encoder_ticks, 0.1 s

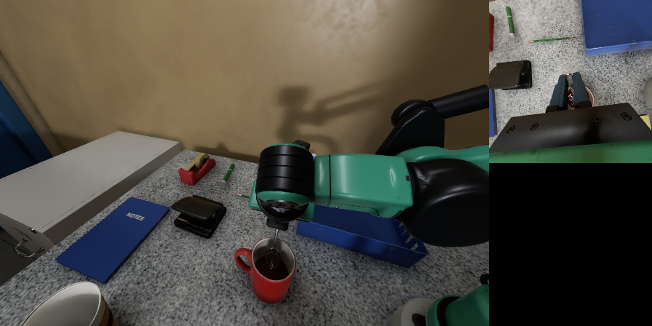R joints -54 0 113 -35 94 -85, 242 159 918, 42 -39 -82, -67 -74 0, 8. Camera 81 302 1147, 76 -36 -55, -42 -91 0
1433,2043,3338,1651,3113,1081,8

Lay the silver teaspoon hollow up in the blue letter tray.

1441,2002,3194,1658,3122,1093,0
